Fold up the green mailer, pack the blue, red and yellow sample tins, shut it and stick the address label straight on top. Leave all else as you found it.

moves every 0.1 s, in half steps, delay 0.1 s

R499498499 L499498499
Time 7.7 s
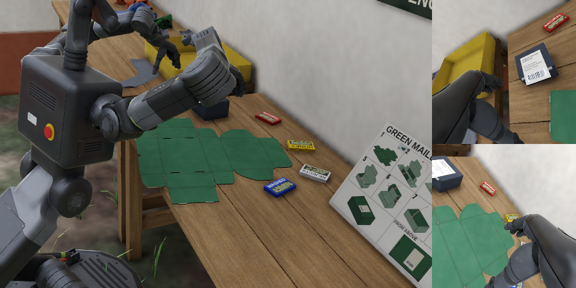C529 R520649598500600500569500572096t515488623i521606624m504606625r487607622l472604602e507597501 L468662684500600500431500428096t515512623i521394624m504394625r487393622l472396602e382640695

R497490497e493486499 L497490497e507510498
R496472496501500499500e479458496 L497472497501500499500e515520492
R494454497e469432498 L496454496e522518485
R494450497e473426502 L494450497e523512481
R497458500e480432506 L497460500e523512478
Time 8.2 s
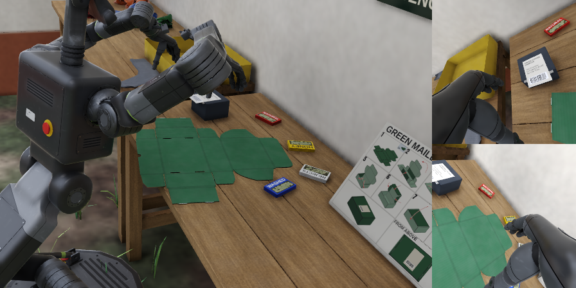C529 R519641598500600501569499572096t515488623i521606624m504606625r487607622l472604602e502586500 L468654683501600501431501428096t515512623i521394624m504394625r487393622l472396602e386643693

R503476503499500501500e489452509 L502478504e525522479
R504494504e495476509 L503496503499500501500e522530485
L501504501e515524492
hold
hold
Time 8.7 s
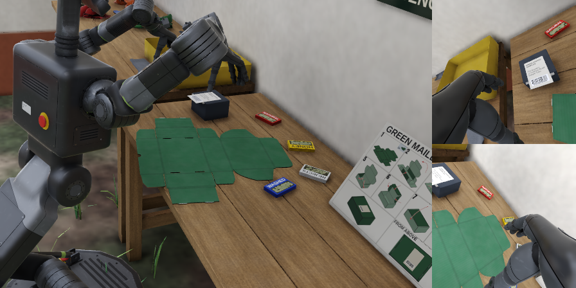C529 R520639599499600500569501572096t515488623i521606624m504606625r487607622l472604602e500580502 L468652684500600500431500428096t515512623i521394624m504394625r487393622l472396602e390648690

hold
hold
B498502495
B495507484
R496498499 B490513469
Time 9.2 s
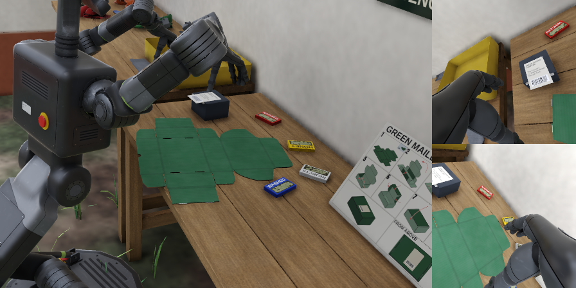C529 R520639597499600500570501571096t515488623i521606624m504606625r487607622l472604602e498580500 L470652683500600500430500429096t515512623i521394624m504394625r487393622l472396602e391647690

B486519454
B482524443
B479528434
B477531427
B477533423
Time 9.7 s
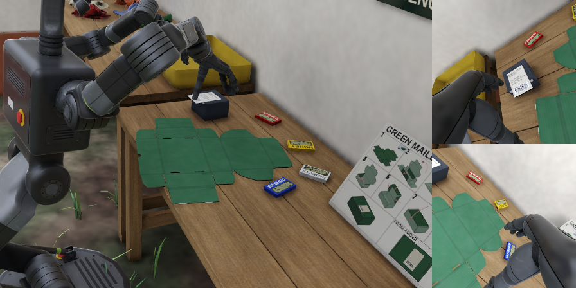C529 R506639571500600500585500553096t515488623i521606624m504606625r487607622l472604602e467580484 L477652667500600500415500447096t515512623i521394624m504394625r487393622l472396602e401647692

B477534421
B477533423
B478531427
B480528434
B483523444
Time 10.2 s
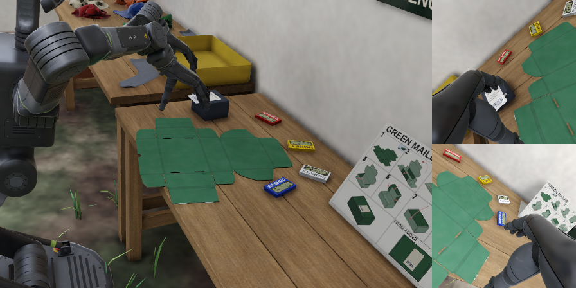C529 R485638549500600500596500529096t515488623i521606624m504606625r487607622l472604602e425580474 L482652648500600500404500471096t515512623i521394624m504394625r487393622l472396602e416647692

B487518457
B490513469
B495507483
hold
L501498499
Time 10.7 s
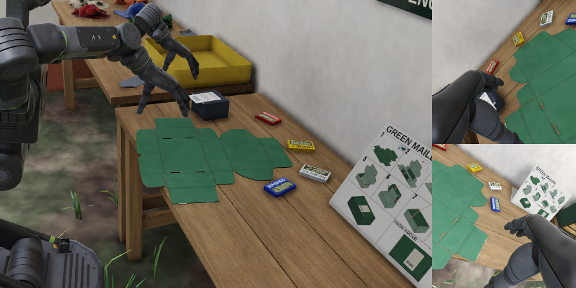C529 R478638543500600500598500522096t515488623i521606624m504606625r487607622l472604602e409580473 L482652642500600500402500478096t515512623i521394624m504394625r487393622l472396602e421647691

hold
hold
hold
hold
L497500500500502500500
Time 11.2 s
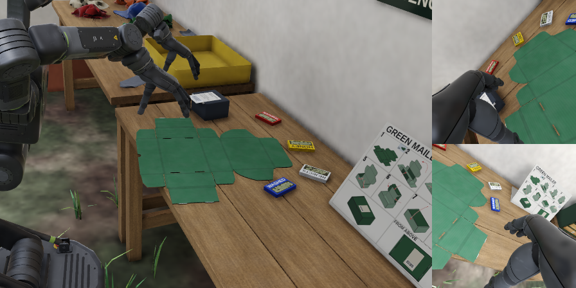C529 R479639543500600500598500522096t515488623i521606624m504606625r487607622l472604602e409580473 L483652642500600500402500478096t515512623i521394624m504394625r487393622l472396602e421647691

L499504499502506504500
L500512497503514508500
L498520496505524513500e496494507
L497530494506534517500e493490510
L498538496506542520500e492490512
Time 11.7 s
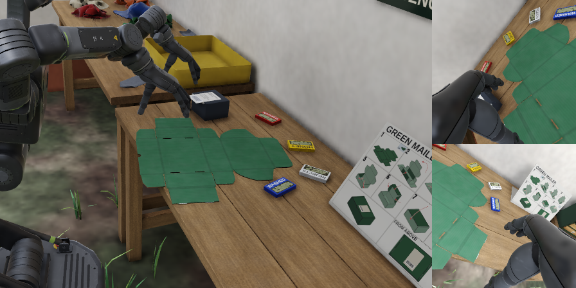C529 R479639543500600500598500522096t515488623i521606624m504606625r487607622l472604602e409580473 L483656642492600504401492494096t515512623i521394624m504394625r487393622l472396602e421647692

L497544494504552523500e490492510
L497546497499556521500e489490512
L499546499495560520500e488488513
L501546501491560516500e489488514
L504544504486560512500e489486514
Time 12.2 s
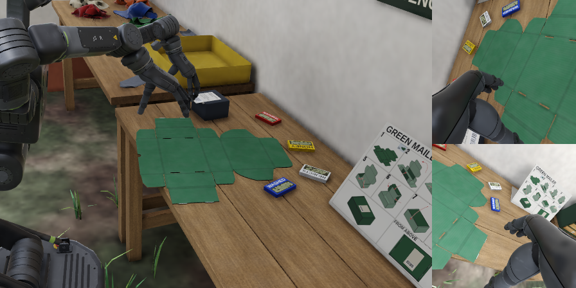C529 R479639543500600500598500522096t515488623i521606624m504606625r487607622l472604602e409580473 L482668641478597511412475541096t515512623i521394624m504394625r487393622l472396602e418644695

L507540510480556506500e485488516
L513532515477552498500e482490516
L519530521476544491500e482492516
L523524525475536485500e486490515
L529520530477530481500e486488515
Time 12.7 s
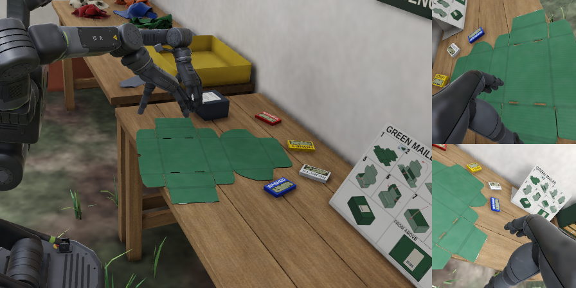C529 R479639543500600500598500522096t515488623i521606624m504606625r487607622l472604602e409580473 L488678645484599500439490579096t515512623i521394624m504394625r487393622l472396602e415641698

L532514533478522477500e488486513
L534510534482516475500e488492510
L532504536487510476500e489494509
L527504533489506479500e490496507
L522502529492504482500e492496506
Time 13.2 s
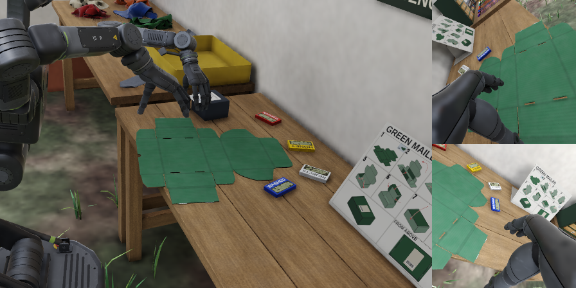C529 R479639543500600500598500522096t515488623i521606624m504606625r487607622l472604602e409580473 L496680652501599488449510585096t515512623i521394624m504394625r487393622l472396602e412639701

L516500524497502486500e493496504
L509500514500500492500e497498503
L503498506
hold
hold
hold
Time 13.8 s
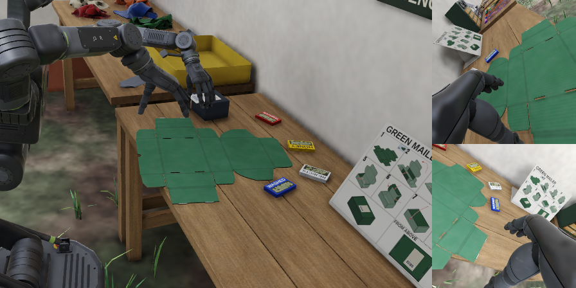C529 R479639543500600500598500522096t515488623i521606624m504606625r487607622l472604602e409580473 L499681656508599487450515585096t515512623i521394624m504394625r487393622l472396602e411638702

hold
L496496499
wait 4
R498498496
R501496487501502499500
R506492473503506497500
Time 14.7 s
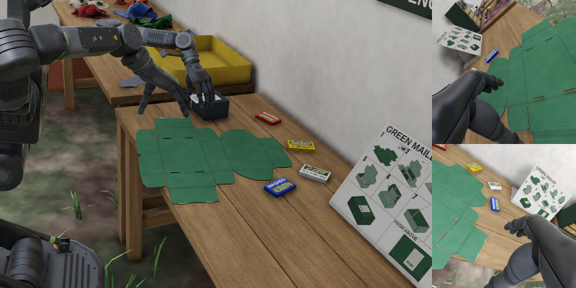C529 R479639542500600500598500522096t515488623i521606624m504606625r487607622l472604602e408581472 L499681655508599487450515585096t515512623i521394624m504394625r487393622l472396602e410638702

R510490457506508497500e482518475
R512490446507510496500e476526467
R512494435510510495500e472536460
R513500427511512497500e472548454
R514504420513512498500e470558450
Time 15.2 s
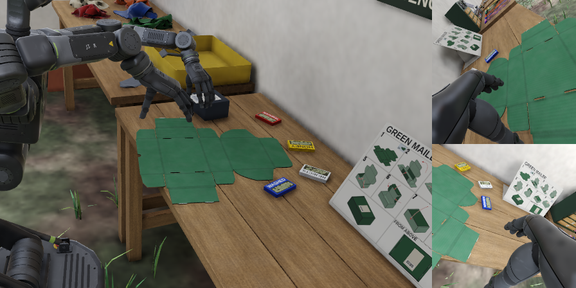C529 R482637530503600507599496514096t515488623i521606624m504606625r487607622l472604602e402589463 L499681655508599487450515585096t515512623i521394624m504394625r487393622l472396602e410638702

R513514419513510498500e473570450
R512526426516508498500e477580451
R511538436517506499500
R513548451517502502500
R515560470516496504500e512606470
